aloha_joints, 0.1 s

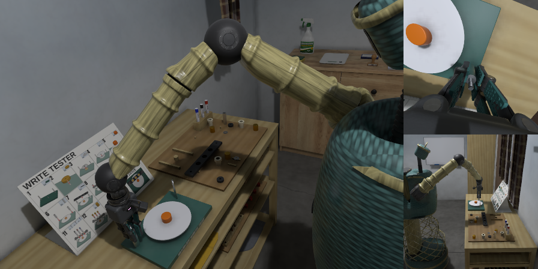R joints 130 -16 39 86 -28 -49 56, 695 252 82, 0 1 -100, -1 100 1, 15. Torso joints 540. Base. Camera 105 595 794, 51 -68 -53, -84 -52 -13
[2.269, -0.272, 0.687, 1.498, -0.483, -0.851, 0.972, 0.13, 0.540, 0.000, 0.000, 0.000]

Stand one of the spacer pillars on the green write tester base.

[2.268, -0.273, 0.686, 1.497, -0.483, -0.850, 0.973, 0.30, 0.539, 0.000, 0.000, 0.000]
